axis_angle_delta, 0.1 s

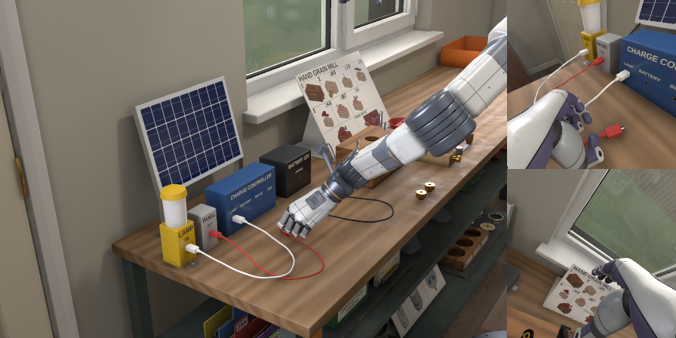R 592 61 511, 0 0 -100, 100 0 0, 96, tips 15 -12 123, 21 106 124, 4 106 125, -13 107 122, -28 104 102. L 459 528 32, 46 -10 -88, -22 -98 0, 8, tips 18 -31 106, 18 -63 108, 6 -44 74, -10 -40 66, -21 -39 59. Base. Camera -375 1526 751, 64 -66 -39, -73 -68 -4

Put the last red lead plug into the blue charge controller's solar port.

right position: 0.1 0.0 0.0; thumb: 0.0 0.0 0.0
left position: -0.1 -0.1 -0.2; rotation: 0.04 -0.77 -0.64 0.7; gripper: 0.8; thumb: 0.0 0.0 0.0; index: 0.0 0.1 0.0; middle: 0.0 0.0 0.1; ring: 0.0 0.0 0.0; little: 0.0 0.0 0.0
